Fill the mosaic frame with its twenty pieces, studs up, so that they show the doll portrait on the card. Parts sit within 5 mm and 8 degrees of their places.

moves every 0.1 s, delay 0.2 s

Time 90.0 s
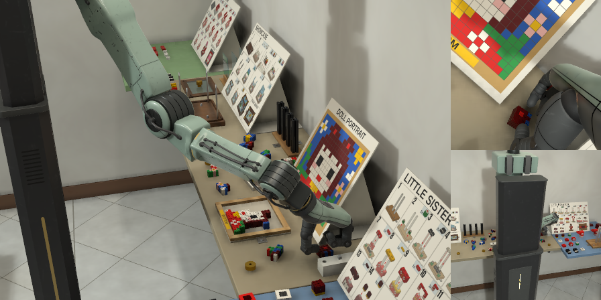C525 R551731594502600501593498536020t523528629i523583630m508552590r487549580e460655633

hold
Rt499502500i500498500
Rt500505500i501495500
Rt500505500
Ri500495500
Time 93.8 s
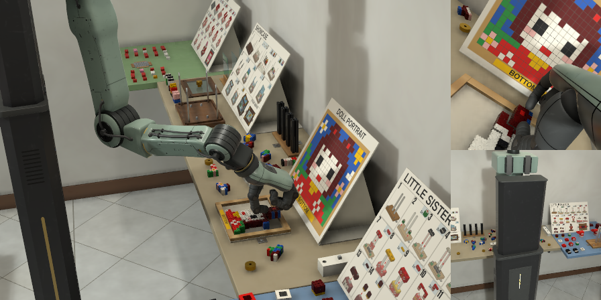C525 R522727633501600504598498520013t522533630i523577631m508553576r487551568e422676668

R498502499
R499502500
R499503500
R500504500
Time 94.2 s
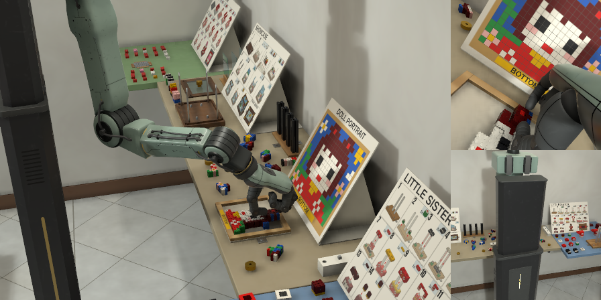C525 R521728632502600504598498520013t522533630i523577631m508553576r487551568e422676668

R500503501
R501502502
hold
hold
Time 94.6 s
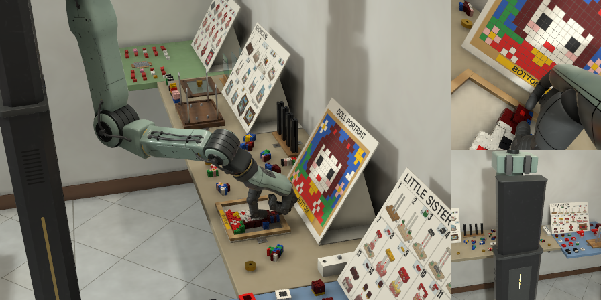C525 R521729633502600504598498520013t522533630i523577631m508553576r487551568e422676669

hold
Rt500503499i501496499
Rt500499500i500499500
Ri500501500
Rt500499500
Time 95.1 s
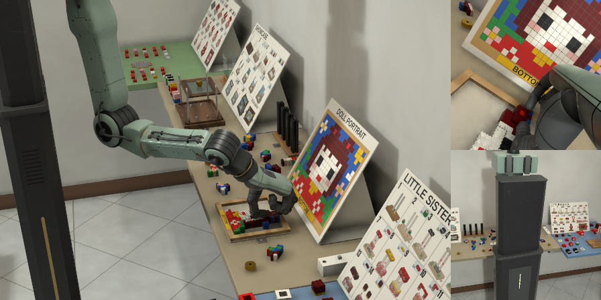C525 R522729633502600504598498520014t522532630i523577631m508553576r487551568e422676669

Rt500499500i500503500m500500501r500500501
Rt500496500i499506500m500499506r500498505
Rt500497499i499505499m500500507r500499506
Rm500500507r500499507
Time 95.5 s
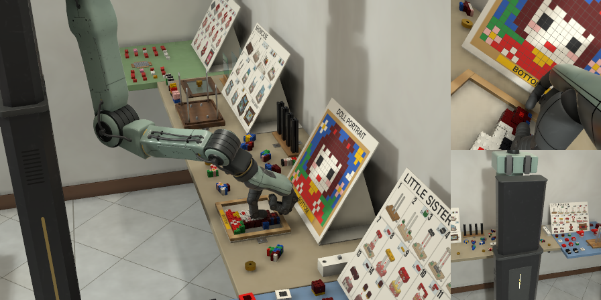C525 R522729633502600504598498520017t522530630i523581631m508553578r487550570e422676669

Rm500500507r500499506
Rr500499505
R499498503m500500503
R499494509
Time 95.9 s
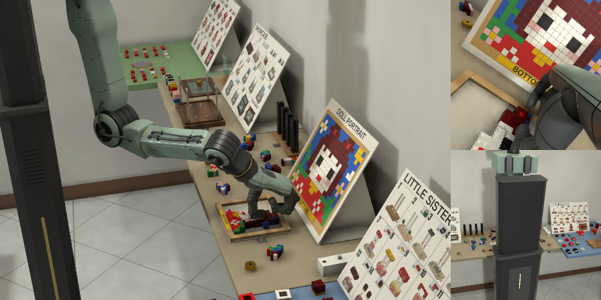C525 R522729633501600504598498520020t522528629i523584630m508552588r487548578e422676669

R498493519m500500501
R497496531500499500500
R496499542499493500500
R495501549499483500500
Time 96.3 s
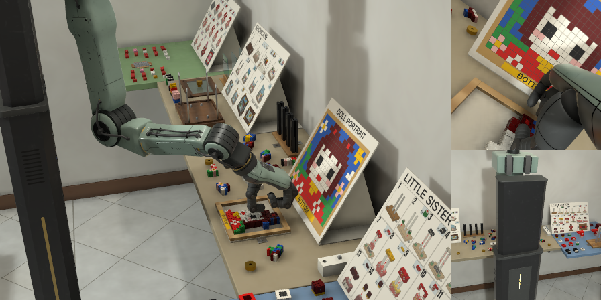C525 R521727641501600503598498521020t522528629i523584630m508552589r487548579e418676672

R495500553499475499500
R495500556499470499500
R495500558499467499500
R495499559500466499500
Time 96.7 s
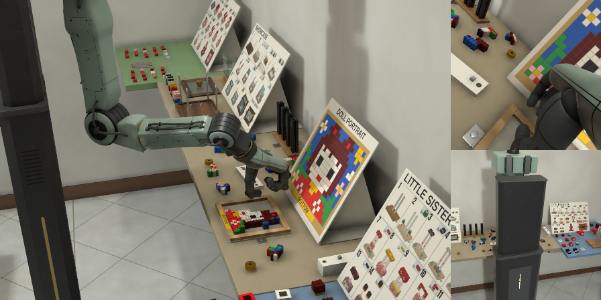C525 R519727667501600500581499558020t522528629i523584630m508552589r487548579e415676674

R494498559500465498500
R494499558500465498500
R494498559501464498500
R494497559501463498500
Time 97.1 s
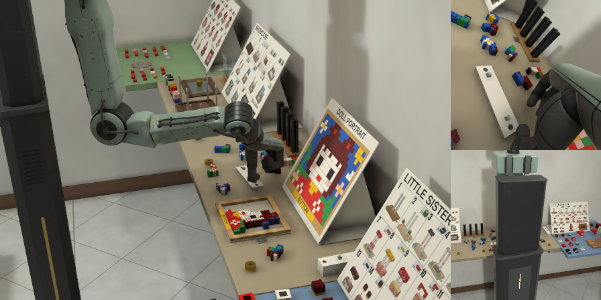C525 R517727690504600499547499588020t522528629i523584630m508552589r487548579e420676673

R495497558501463498500
R495497558501463499500
R494497559502463499500
R494496559502463498500
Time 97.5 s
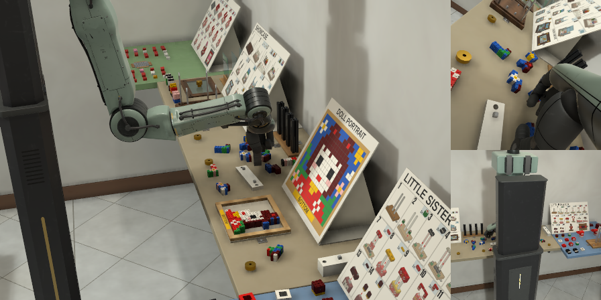C525 R515726720507600501485500599020t522528629i523584630m508552589r487548579e433674677

R495496557502464498500
R495496554503466499500
R496496550503469499500
R496496544502472499500
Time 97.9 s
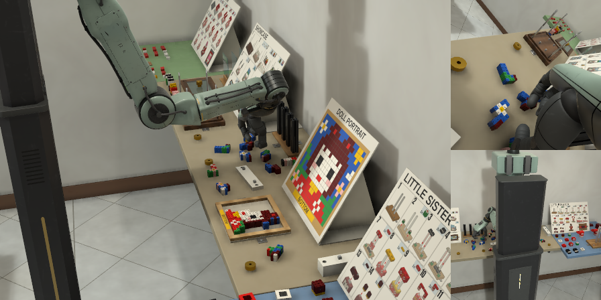C525 R512725745507599507437499577020t522528629i523584630m508552589r487548579e450669687

R496497538502476500500
R497498532502480500500
R498500526502486500500
R499503520501494500500
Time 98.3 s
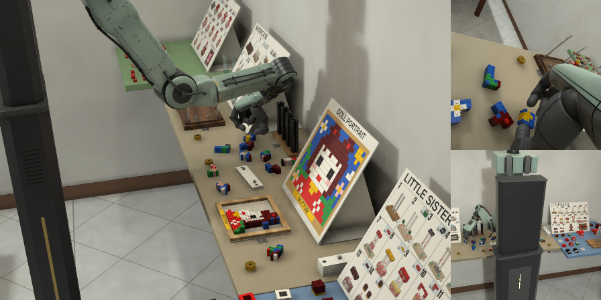C525 R511724759505599511415498553020t522528629i523584630m508552589r487548579e462660700

R499504513
hold
R500500501
hold
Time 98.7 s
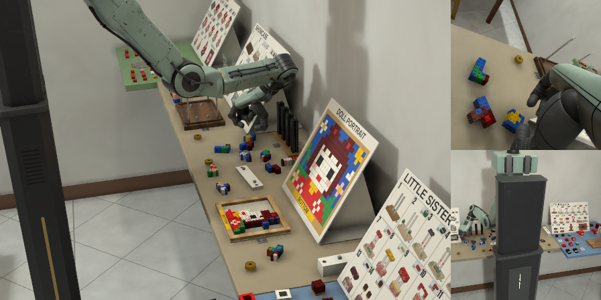C525 R511725766504599512412498548020t522528629i523584630m508552589r487548579e465657705

hold
R500506500
R499512500500499500500
R499513500
R500511500
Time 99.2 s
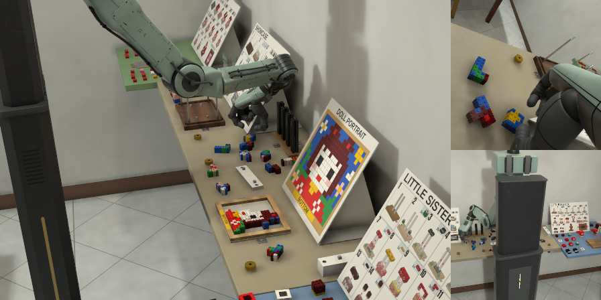C525 R511727766504599512412498548020t522528629i523584630m508552589r487548579e465657705

R500508500
R501504500
hold
R500500500
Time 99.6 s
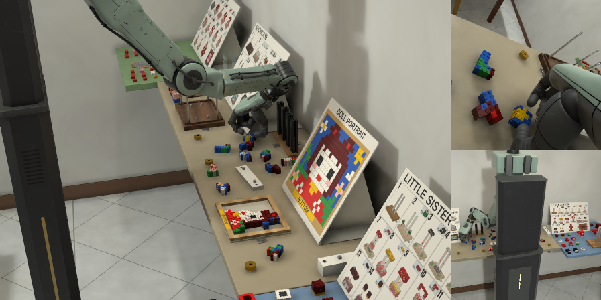C525 R511732766504599512412498548020t522528629i523584630m508552589r487548579e466656706

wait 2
Rt500502500i500498500
Rt500505500i501495500
hold
Ri501495500
Rt500502500i500495500
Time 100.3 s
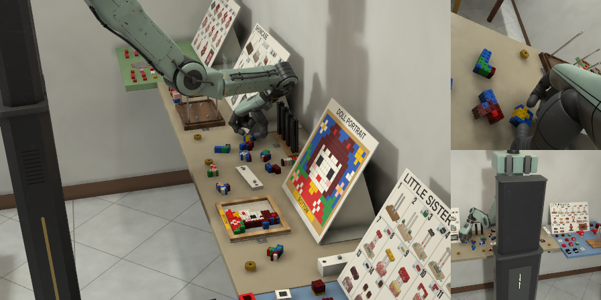C525 R511732766504599512412498548016t522532629i523580630m508552589r487548579e466656706

Rt500497500i499500500
Rt500500499i500498499m500500499r500500499
Rt501503498i501497498m500500496r500500497
Rt501506498i501494498r500500496
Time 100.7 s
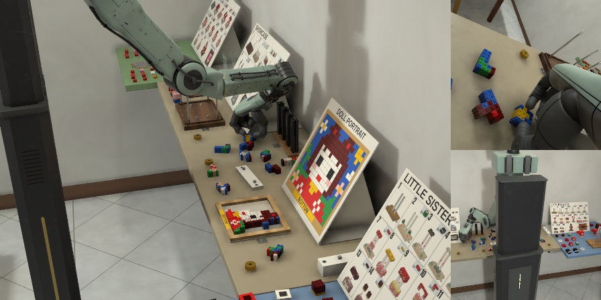C525 R511732766504599512412498548014t522532629i523577631m508552589r487548579e466656706

Rm500500496
R500499500t500505498m500500496r500500497
R500493500i501493497m500500496r500500497
R500487499500501500500m500500496r500500497
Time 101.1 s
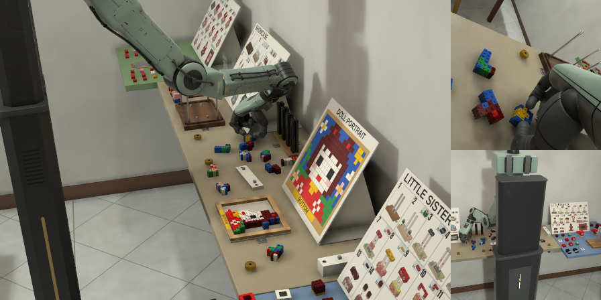C525 R511732766504599512412498548013t523533629i523578631m508552584r487548575e466656706

R501485495500508500500m500500496r500501497
R501486490500516500500
R502488482500523500500m500501497r500501497
R503491476500528500500
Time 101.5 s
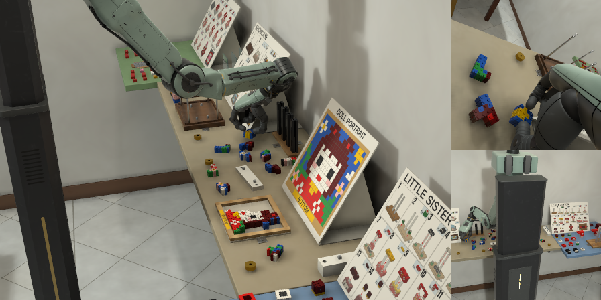C525 R511726764506599512417498555013t523533629i523578631m508552579r487549571e461660701

R503494471500532500500
R504495465500536500500t499505498m500501499r500502498
R505496461500538500500
R505497459500538500500
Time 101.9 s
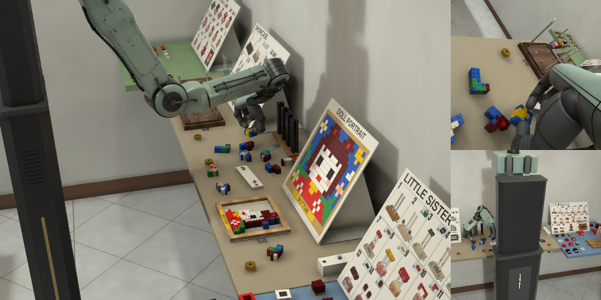C525 R512722753510599508449498586014t523533629i523578631m508553577r487550569e446670688

R505498457500538500500
R505499456500538500500
R505499455500538500500
R506499453499538500500
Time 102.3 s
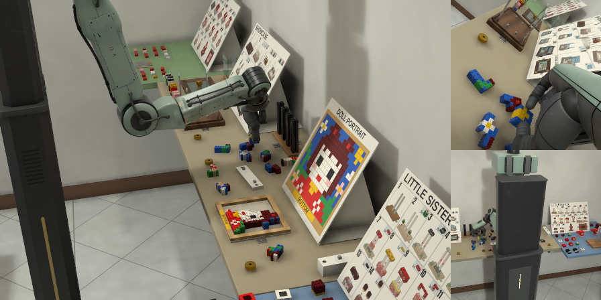C525 R514721734512599502505498600014t522533629i523578631m508554576r487552567e427675678

R506500452499539500500
R506500451499538499500
R506500450499538499500
R506500449499538500500
